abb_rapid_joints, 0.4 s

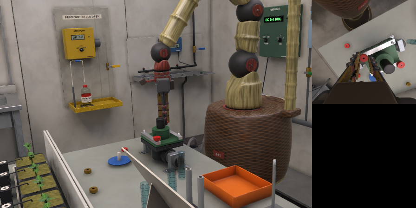R joints 20 -8 36 117 0 34 -166, 388 -131 149, 0 0 -100, 56 83 0, 25. Torso joints 269. Camera 1183 867 513, -59 -78 -23, -79 61 -5
MoveAbsJ [20.2,-7.5,36.4,117.4,-0.1,33.8,-165.8], vmax, fine, tool0;
g_MoveTo 25.3;
Set_torso [269.4];

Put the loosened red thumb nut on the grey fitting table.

MoveAbsJ [24.7,-9.5,34.1,117.6,-0.1,38.0,-124.4], vmax, fine, tool0;
g_MoveTo 19.9;
